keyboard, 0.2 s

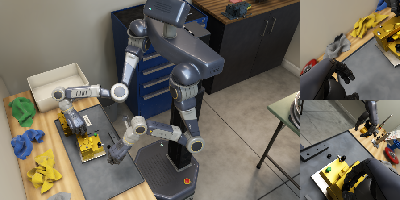R -368 1152 920, 0 100 1, 67 1 -74, 13, tips 14 31 124, 24 59 126, 6 58 126, -10 40 66, -21 39 60. L -155 1149 743, 0 100 0, 88 0 48, 28, tips 15 -25 124, 23 -68 126, 6 -68 126, -10 -40 66, -22 -39 60. Base. Camera 1272, 0 71 71, 100 0 0

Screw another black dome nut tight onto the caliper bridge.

R> f1 e21 x13 thumb 2 12 -4 index -2 -4 -3 middle -1 -5 -3 ring 0 0 -3 little 1 0 -3
